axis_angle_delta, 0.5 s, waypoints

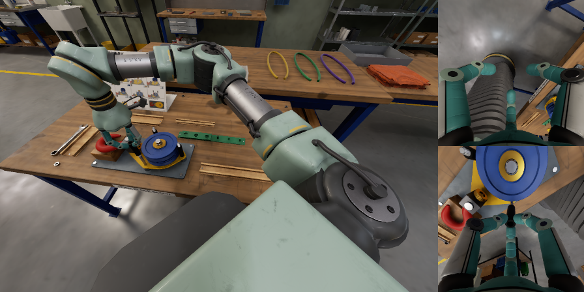R 523 -4 992, 2 1 -100, -92 38 -2, 13, tips 0 -15 146, 12 7 146, -13 7 146. L 415 410 1055, 0 -1 -100, 100 9 0, 57, tips 0 36 138, 32 -18 138, -32 -18 138. Base. Head -37 50. Camera 88 -44 1360, 51 -39 -77, -60 -80 0

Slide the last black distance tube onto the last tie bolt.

right position: 0.0 -0.1 -6.6; rotation: -0.48 0.87 -0.04 0.1; gripper: 0.0; thumb: 0.0 1.3 -0.7; index: -1.5 -0.9 -1.0; middle: 1.6 -0.9 -1.0
left position: 0.0 0.0 0.0; rotation: 1.00 -0.06 -0.05 0.1; gripper: 5.7; thumb: 0.0 0.0 0.0; index: 0.0 0.0 0.0; middle: -0.1 0.0 0.0
base: 0.0 0.0 0.0
head: 0.1 0.0
